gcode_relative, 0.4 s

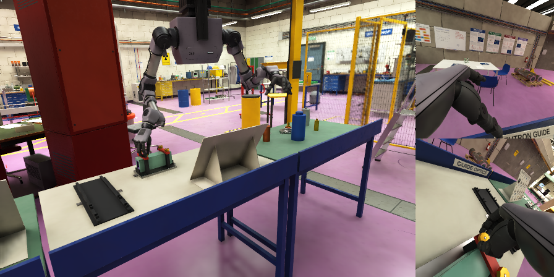R 241 -415 126, 0 -1 -100, 75 -67 1, 17, tips 13 31 124, 22 61 125, 5 64 125, -12 42 57, -27 39 53. L 460 262 428, 40 -63 -66, -91 -32 -24, 96, tips 15 12 123, 26 -105 124, 5 -106 125, -16 -106 122, -40 -102 103. Base. Camera 1544 -568 569, -89 35 -28, 38 92 -4

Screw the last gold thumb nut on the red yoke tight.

T1 G91 G1 X0.0 Y0.0 Z0.0 A0.0 B-0.2 C-14.1 S1.6
T1 M100 (thumb) 1.1 -0.4 -0.1
T1 M100 (ring) -0.1 0.9 -0.5
T1 M100 (little) -0.2 0.8 -1.7
